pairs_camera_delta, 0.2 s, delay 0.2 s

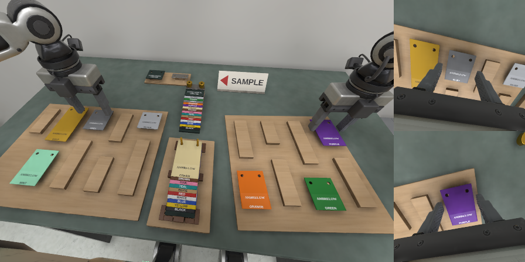R 347 -13 453, 0 62 78, 100 2 -1, 66. L -278 -59 458, 0 62 78, 100 8 -6, 66. Base. Head 6 52. Camera 374, 0 -62 -78

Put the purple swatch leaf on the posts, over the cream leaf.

R: position x=+0 y=+1 z=+1 rotation rx=+0.5 ry=+0.0 rz=+0.0 grip=-12 | L: position x=+0 y=+0 z=+0 | base forward=+0 left=+0 turn_left=+0.0
